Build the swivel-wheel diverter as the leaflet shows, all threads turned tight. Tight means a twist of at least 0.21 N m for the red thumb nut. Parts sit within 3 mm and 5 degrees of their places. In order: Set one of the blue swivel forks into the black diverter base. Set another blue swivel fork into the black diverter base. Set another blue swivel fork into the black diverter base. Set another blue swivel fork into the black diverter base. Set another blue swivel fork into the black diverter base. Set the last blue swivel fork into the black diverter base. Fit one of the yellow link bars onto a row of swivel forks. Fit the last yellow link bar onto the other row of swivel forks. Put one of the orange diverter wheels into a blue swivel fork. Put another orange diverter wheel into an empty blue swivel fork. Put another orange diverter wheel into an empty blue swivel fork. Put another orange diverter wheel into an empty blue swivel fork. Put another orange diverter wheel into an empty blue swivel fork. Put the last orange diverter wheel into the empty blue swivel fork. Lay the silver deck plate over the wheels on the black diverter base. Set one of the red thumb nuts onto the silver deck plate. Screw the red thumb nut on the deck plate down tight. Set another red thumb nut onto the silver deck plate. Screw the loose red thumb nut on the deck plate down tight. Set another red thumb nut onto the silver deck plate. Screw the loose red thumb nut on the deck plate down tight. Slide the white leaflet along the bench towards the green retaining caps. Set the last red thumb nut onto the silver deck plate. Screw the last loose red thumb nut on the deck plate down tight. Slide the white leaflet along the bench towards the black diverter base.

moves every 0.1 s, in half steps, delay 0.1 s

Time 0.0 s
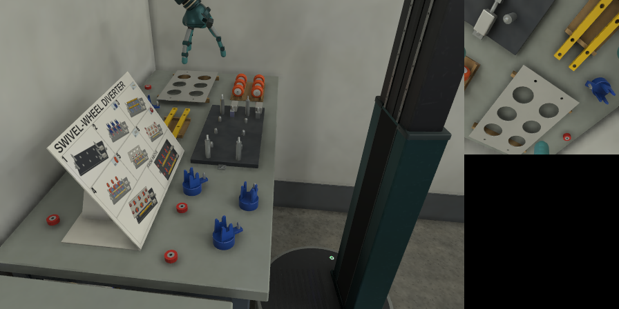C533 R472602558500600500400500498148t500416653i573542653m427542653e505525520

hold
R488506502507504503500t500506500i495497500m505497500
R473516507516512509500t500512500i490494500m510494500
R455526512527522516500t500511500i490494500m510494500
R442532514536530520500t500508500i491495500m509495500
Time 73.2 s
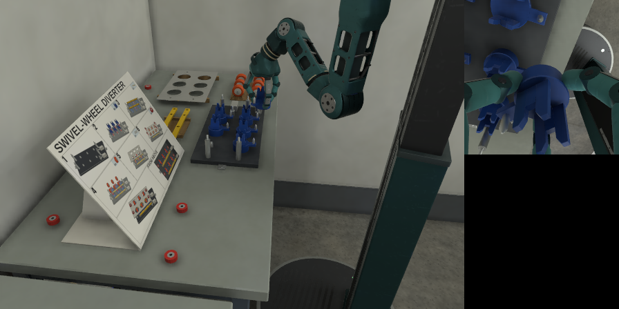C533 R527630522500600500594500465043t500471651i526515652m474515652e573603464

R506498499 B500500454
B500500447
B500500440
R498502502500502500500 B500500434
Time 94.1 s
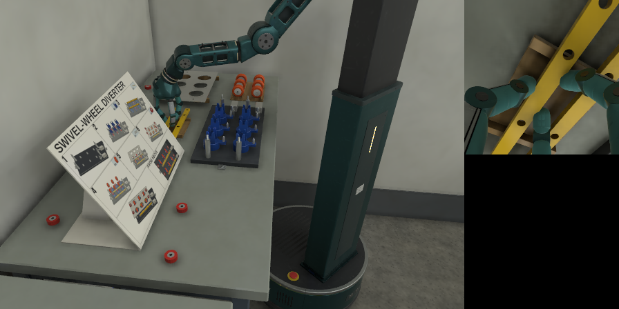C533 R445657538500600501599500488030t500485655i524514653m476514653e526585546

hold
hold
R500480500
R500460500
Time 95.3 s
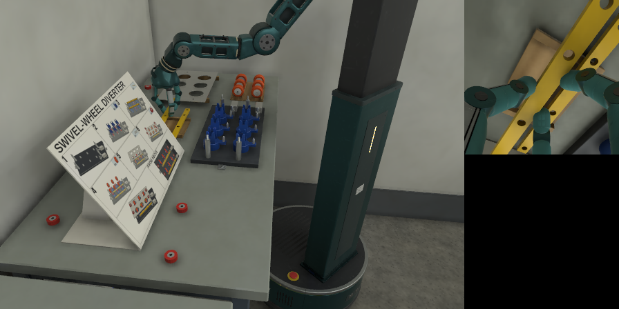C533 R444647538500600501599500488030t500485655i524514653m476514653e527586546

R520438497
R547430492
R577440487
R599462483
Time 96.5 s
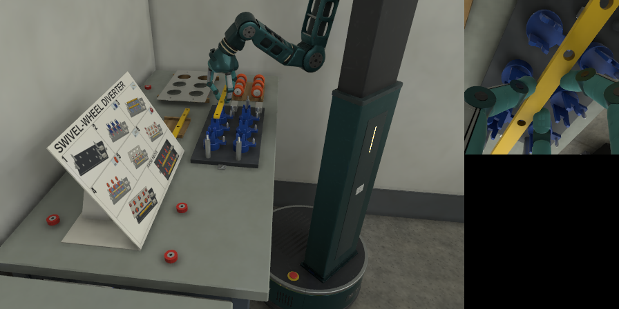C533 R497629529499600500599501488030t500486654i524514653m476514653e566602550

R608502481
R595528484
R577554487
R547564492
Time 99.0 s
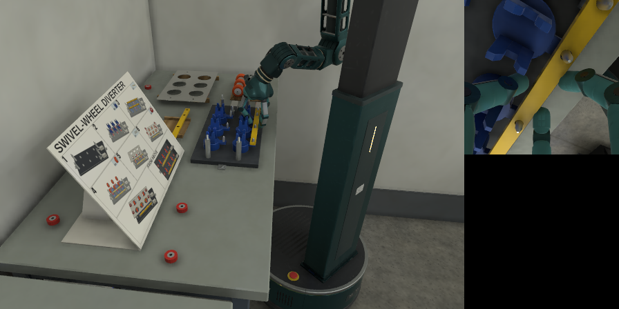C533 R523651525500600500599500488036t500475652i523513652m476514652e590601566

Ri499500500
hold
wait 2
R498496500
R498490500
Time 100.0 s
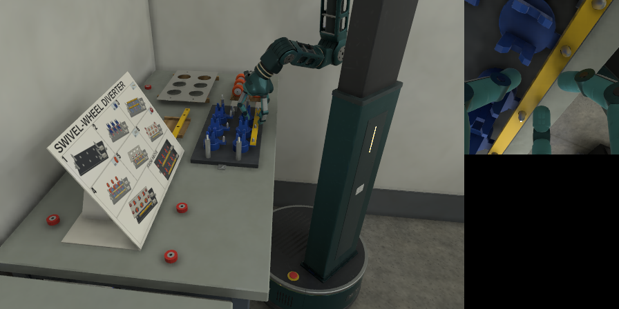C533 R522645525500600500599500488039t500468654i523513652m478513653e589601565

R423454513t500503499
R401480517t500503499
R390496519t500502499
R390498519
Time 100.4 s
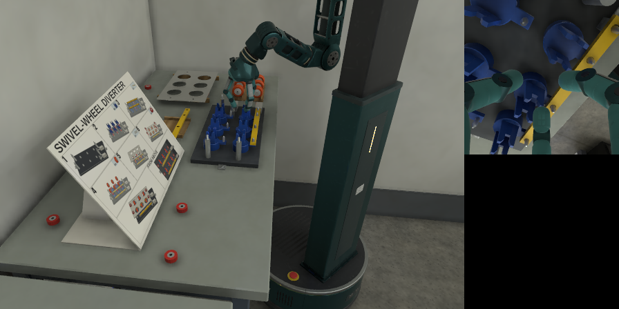C533 R508636527500600500599500488039t500471653i524514652m476514653e578603555

R392500521t500501500
R392500521
R392498519
R392500519
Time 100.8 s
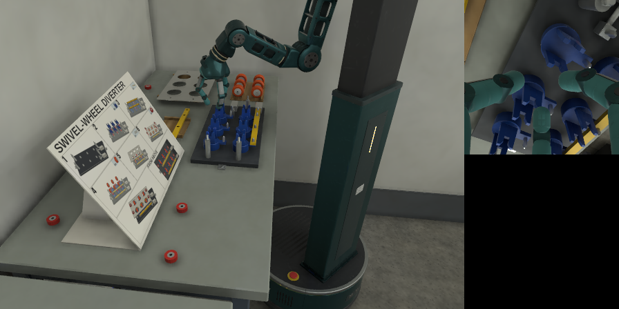C533 R484636532501600500599499488038t500472653i524514652m476514653e560601549

R394508518
R401518517
R431536512
R465550506
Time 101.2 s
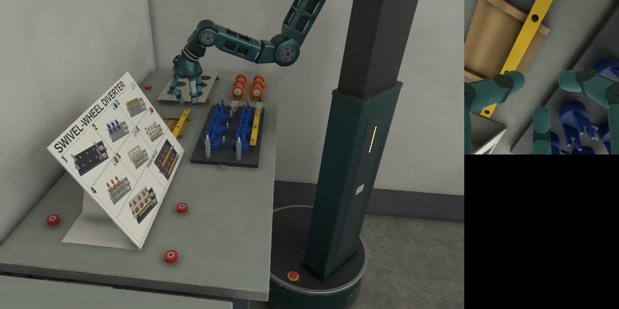C533 R462637536501600500599499488038t500472653i524514652m476514653e542595547

R490538502
hold
hold
hold
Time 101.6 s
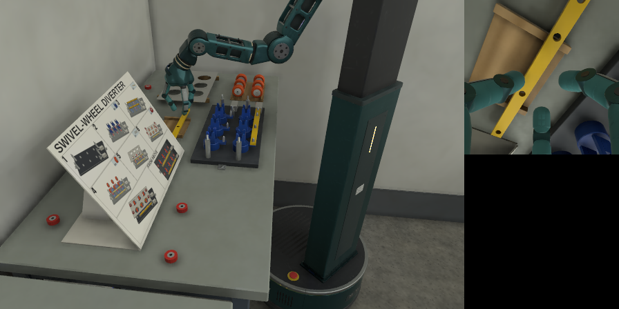C533 R457644537500600500599500488038t500472653i524514652m476514653e539593547

R500520500
R500540500
R500550500
R500546500
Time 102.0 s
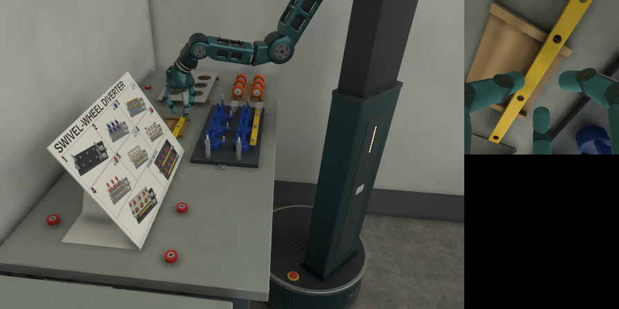C533 R457648537500600500599500488038t500472653i524514652m476514653e539594547

R500538500
R500526500
R500514500
hold
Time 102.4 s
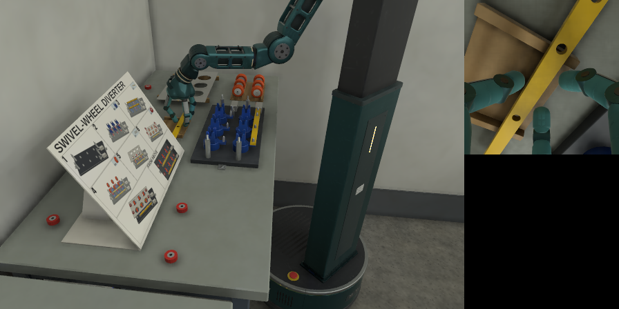C533 R457657536500600500599500488038t500472653i524514652m476514653e539594547

hold
hold
Rt500508502
hold
Rt500510501
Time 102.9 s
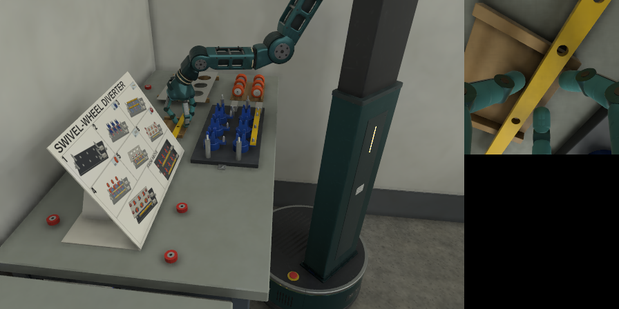C533 R457657536500600500599500488037t500474653i524514652m476514653e539594547

Rt500512498
Rt500514497
Rt500516495i499499500
Rt500518493i497498500m501499499
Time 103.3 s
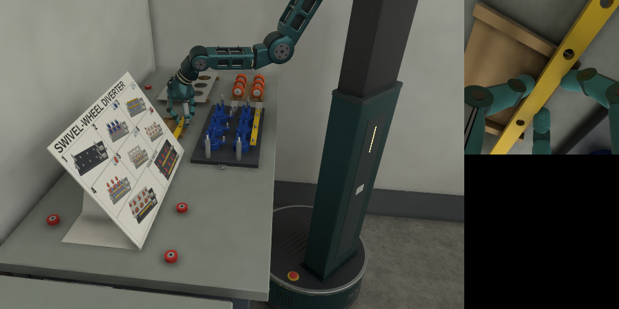C533 R457657536500600500599500488032t500484655i525514652m476514653e539594547

Rt500521490i496498500
Rt500524486i494497499m503498498
Ri493496498m505497498
Rt500524486i492495497m506496498
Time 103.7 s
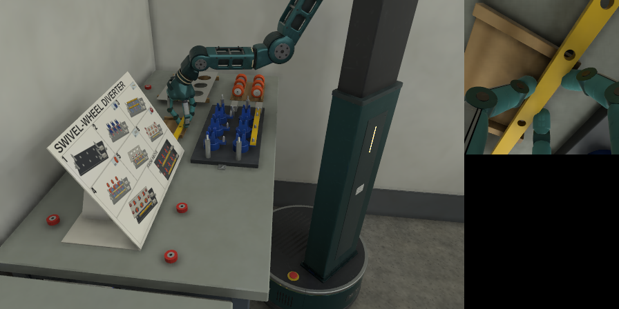C533 R457657536500600500599500488031t500486655i525515653m475515653e539594547

hold
R500496500
R500480500
R500462500
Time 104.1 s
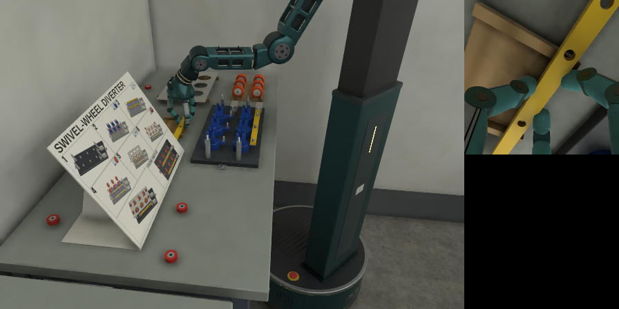C533 R457657536500600500599500488031t500486654i525514653m475514652e539594547

R498452500
R500454502
R500470502
R500490500
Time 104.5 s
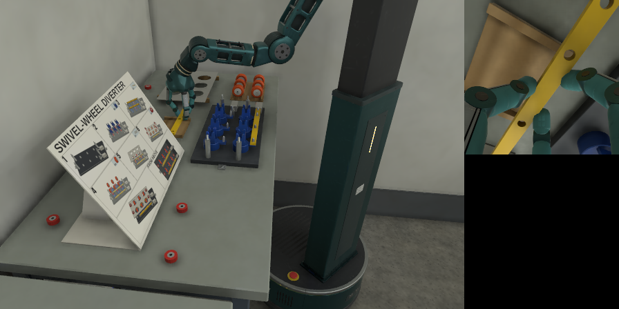C533 R457648537500600500599500488031t500486654i525514653m475514652e539594547

hold
hold
R506468499
R518436497
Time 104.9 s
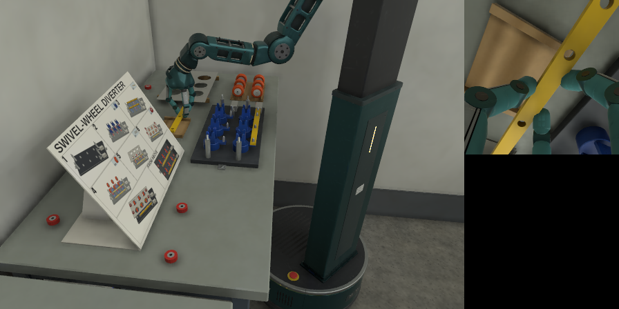C533 R457647537500600500599500488031t500486654i525514653m475514652e539594547

R545426490
R574436483
R594456480
R604474478
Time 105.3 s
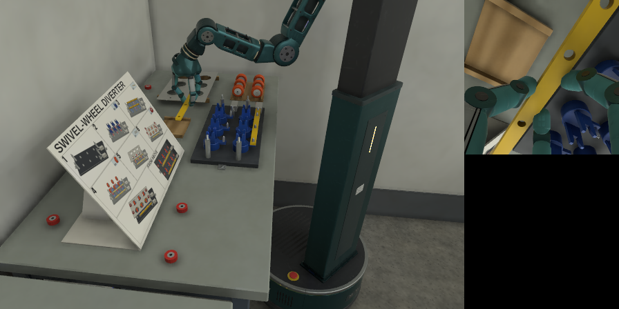C533 R466634535499600500599501488031t500486654i525514653m475514652e545596547

R610488477
R608496478
R594522480
R576550483
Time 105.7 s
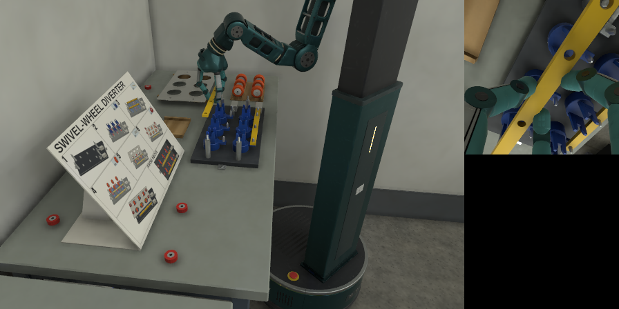C533 R488630530499600500599501488031t500486654i525514653m475514652e561601549

R547564490
R522558496498498498500
R506536499
hold
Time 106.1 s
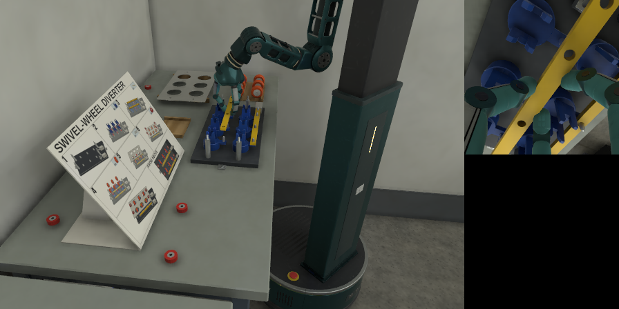C533 R499641527500600500599500489031t500486654i525514653m475514652e573603553

hold
hold
R498510500502502500500
R498522500504502499500
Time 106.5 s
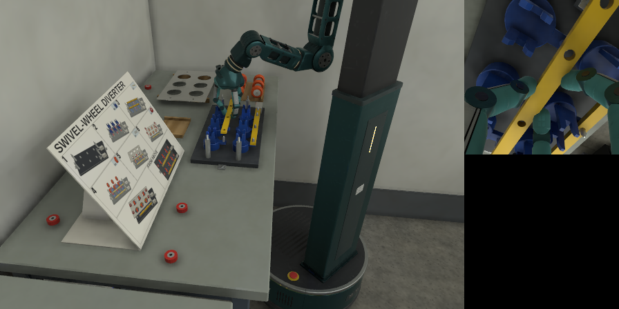C533 R499643527500600499599500489031t500486654i525514653m475514652e574603553

R498528500
R500526500
R500524500
R500522500
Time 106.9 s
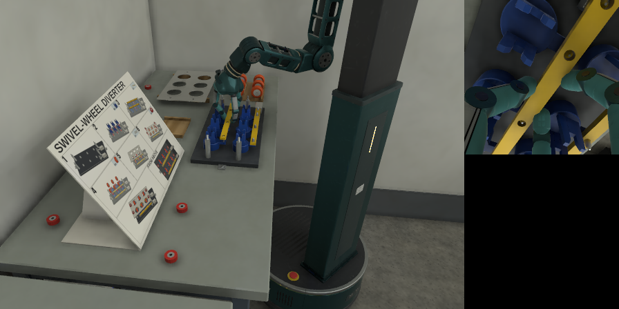C533 R499648527501600501599500488031t500486654i525514653m475515653e574603553

R500514500
hold
hold
Rt500491499i499499500m502499500
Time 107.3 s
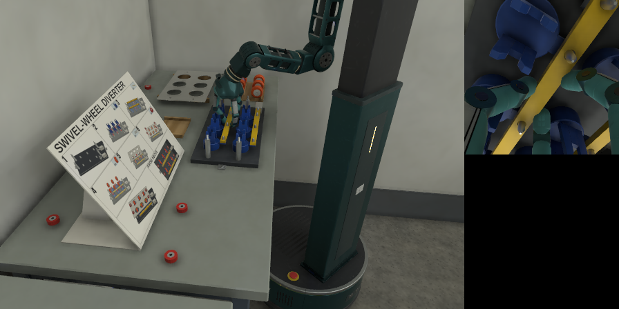C533 R499651527500600501599500488031t500486654i525514653m475514653e574603553

Rt500492498m503498500
Rt500492498m504498500
Rt500491498m504498499
Rt500489501m504498499
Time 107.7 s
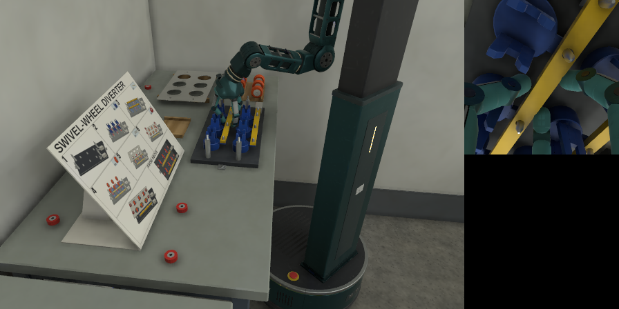C533 R499651527501600501599500488035t500478652i525514653m476514653e575603553

Rt500493501m504498498
Rt500497502
hold
hold
R496500503
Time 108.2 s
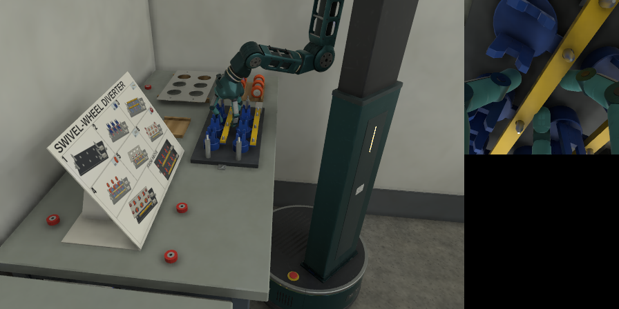C533 R499651527501600501599499488041t500469654i525514653m477513652e575603553

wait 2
R496496501m499500500
R496490501
R496474501
R496454503500502500500
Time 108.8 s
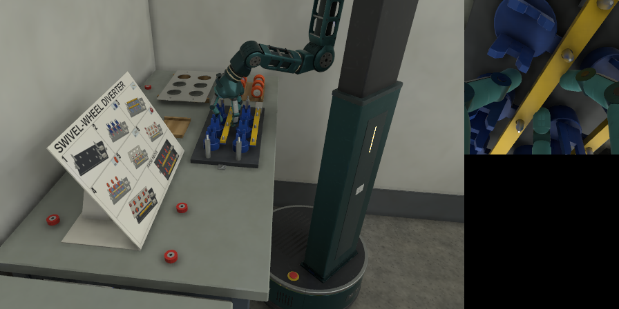C533 R499650527501600501599499488042t500469654i525514653m475514653e575603553

R494432513500510500500
R495422527500520500500t500502499
R489436557500528500500t500503499
R484462586500532500500t500503499
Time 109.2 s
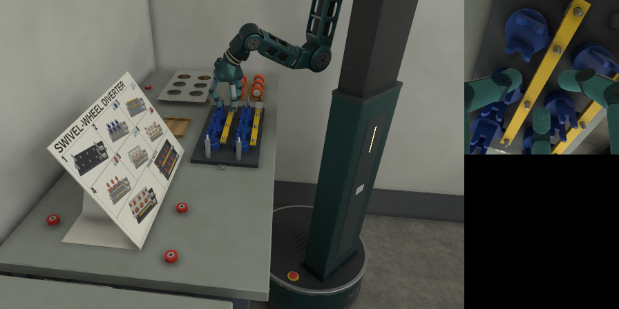C533 R498636531500600501598500479040t500470653i524514653m476514652e572603552

R485486600500534500500
R489500603500536500500
R497508602502536500500
R505510599502538500500
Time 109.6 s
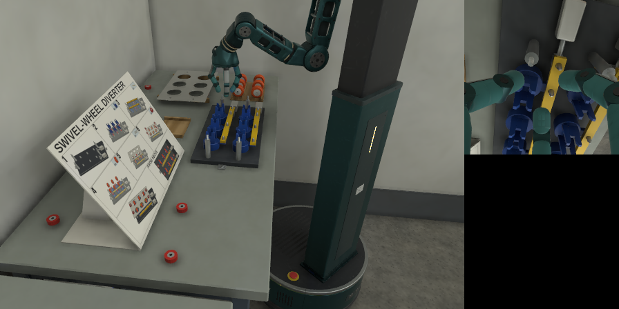C533 R495633552500600500589500455039t500472653i524514653m476514652e570603553

R514508593502538502500
R524506591502536502500
R534506592502536500500t500501500
R540508591500538500500
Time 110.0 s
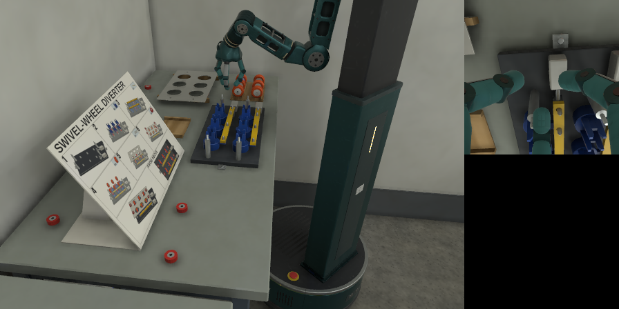C533 R499635572500600500574500432039t500472653i524514653m476514652e572603555

R549508587500538500500
R559508583502536500500
R566508580502532500500
R567512572502528500500
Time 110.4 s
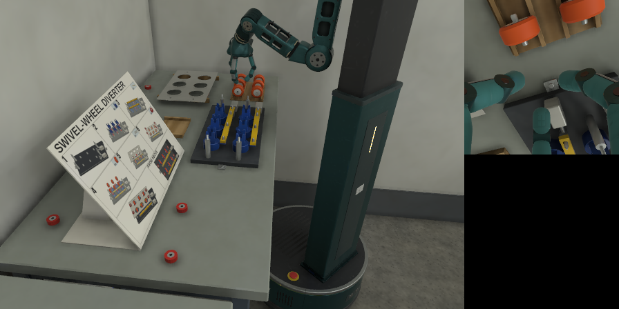C533 R510636591500600500553500415038t500473653i524514653m476514652e576603555

R552524554502522500500
R532534533502516500500
R513526514
hold
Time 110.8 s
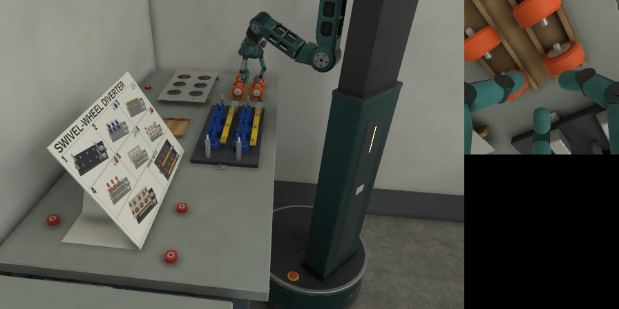C533 R520642601500600500540500408038t500473653i524514653m476514652e581603552

R500500500500500500500
hold
hold
Rt500504501i504502499m503498501
Ri508505502
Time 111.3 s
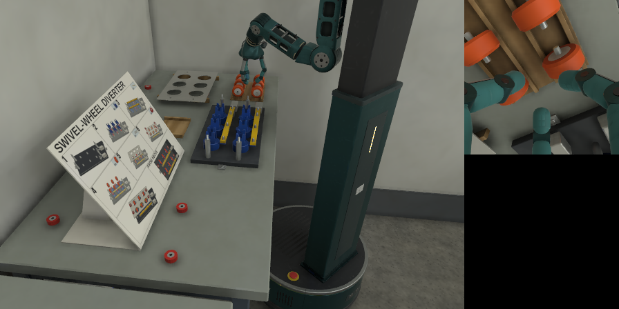C533 R520642601500600500540500408038t500473653i524514653m476514652e581603552

Rt500504501m503498501
Rt500505501i508505502m503498501
Rt500506500i508505501m503498501
Rt500507499i508505501m503498501
